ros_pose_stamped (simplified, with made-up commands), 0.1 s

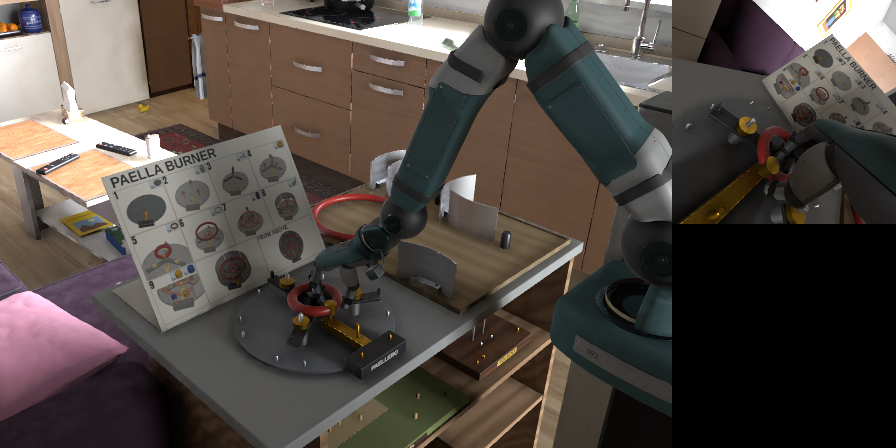R 186 -487 66, -5 -7 -100, 31 -95 5, 27, tips 16 26 124, 24 68 126, 6 67 124. Base. Camera 893 243 751, -62 -64 -46, -72 69 1
pose: {position: {x: 0.1862, y: -0.4866, z: 0.0662}, orientation: {x: 0.986, y: 0.158, z: -0.031, w: 0.032}}
gripper: {position: 0.0268}
thumb: {thumb_x: 0.0156, thumb_y: 0.0259, thumb_z: 0.1245}
index: {index_x: 0.0240, index_y: 0.0682, index_z: 0.1257}
middle: {middle_x: 0.0062, middle_y: 0.0672, middle_z: 0.1242}
base: {forward: 0.0000, left: 0.0000, turn_left: 0.000}

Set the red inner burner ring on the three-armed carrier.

pose: {position: {x: 0.1871, y: -0.4877, z: 0.0801}, orientation: {x: 0.986, y: 0.161, z: -0.030, w: 0.030}}
gripper: {position: 0.0297}
thumb: {thumb_x: 0.0156, thumb_y: 0.0256, thumb_z: 0.1245}
index: {index_x: 0.0238, index_y: 0.0684, index_z: 0.1257}
middle: {middle_x: 0.0067, middle_y: 0.0724, middle_z: 0.1258}
base: {forward: 0.0001, left: 0.0000, turn_left: 0.000}
